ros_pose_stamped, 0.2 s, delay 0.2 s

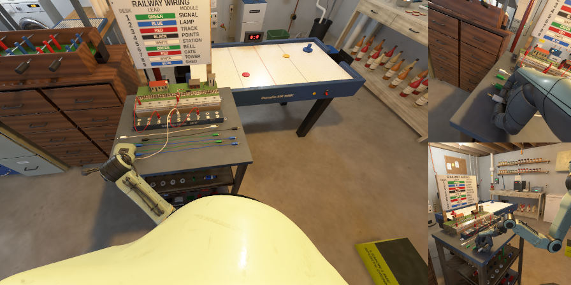R 371 499 3, -1 32 -95, 94 33 10, 8, tips 23 37 128, 24 76 130, 8 53 89, -13 48 79. Base. Camera 101 15 668, 57 12 -81, 20 -98 0
pose: {position: {x: 0.3708, y: 0.4991, z: 0.0029}, orientation: {x: -0.564, y: -0.810, z: -0.130, w: 0.097}}
gripper: {position: 0.0077}
thumb: {thumb_x: 0.0226, thumb_y: 0.0374, thumb_z: 0.1283}
index: {index_x: 0.0239, index_y: 0.0759, index_z: 0.1304}
middle: {middle_x: 0.0078, middle_y: 0.0527, middle_z: 0.0894}
ring: {ring_x: -0.0134, ring_y: 0.0483, ring_z: 0.0793}
base: {forward: 0.0000, left: 0.0000, turn_left: 0.000}

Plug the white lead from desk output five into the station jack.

pose: {position: {x: 0.3561, y: 0.4945, z: 0.0024}, orientation: {x: -0.563, y: -0.809, z: -0.131, w: 0.102}}
gripper: {position: 0.0089}
thumb: {thumb_x: 0.0226, thumb_y: 0.0364, thumb_z: 0.1293}
index: {index_x: 0.0238, index_y: 0.0762, index_z: 0.1305}
middle: {middle_x: 0.0078, middle_y: 0.0527, middle_z: 0.0897}
ring: {ring_x: -0.0134, ring_y: 0.0483, ring_z: 0.0795}
base: {forward: -0.0001, left: 0.0000, turn_left: 0.000}
